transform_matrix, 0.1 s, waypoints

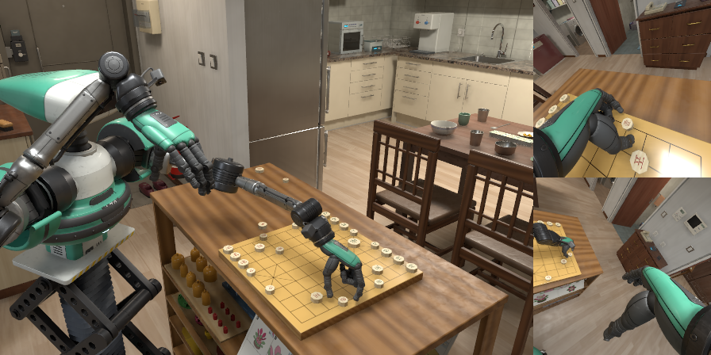R 467 -171 428, 0 0 -100, 100 0 0, 96, tips 15 -12 123, 21 106 124, 4 106 125, -13 107 122, -28 104 102. L 733 84 51, 6 -31 -95, -99 -15 -1, 32, tips 15 -15 124, 15 -78 125, 6 -45 69, -10 -41 62, -21 -39 56. Base. Camera 892 -798 751, -35 85 -40, 93 37 -2
right matrix: 0.000 1.000 -0.001 0.467 1.000 0.000 -0.002 -0.171 -0.002 -0.001 -1.000 0.428; gripper: 0.096; thumb: 0.015 -0.012 0.123; index: 0.021 0.106 0.124; middle: 0.004 0.106 0.125; ring: -0.013 0.107 0.122; little: -0.028 0.104 0.102
left matrix: 0.143 -0.988 0.058 0.733 -0.937 -0.154 -0.313 0.084 0.318 -0.010 -0.948 0.051; gripper: 0.032; thumb: 0.015 -0.015 0.124; index: 0.015 -0.078 0.125; middle: 0.006 -0.045 0.069; ring: -0.010 -0.041 0.062; little: -0.021 -0.039 0.056
base: 0.000 0.000 0.000

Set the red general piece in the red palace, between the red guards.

right matrix: 0.000 1.000 -0.001 0.466 1.000 0.000 0.000 -0.171 0.000 -0.001 -1.000 0.428
left matrix: 0.139 -0.989 0.052 0.722 -0.940 -0.148 -0.309 0.099 0.313 -0.006 -0.950 0.067; gripper: 0.033; thumb: 0.015 -0.015 0.125; index: 0.015 -0.079 0.125; middle: 0.007 -0.044 0.073; ring: -0.010 -0.040 0.065; little: -0.021 -0.039 0.058
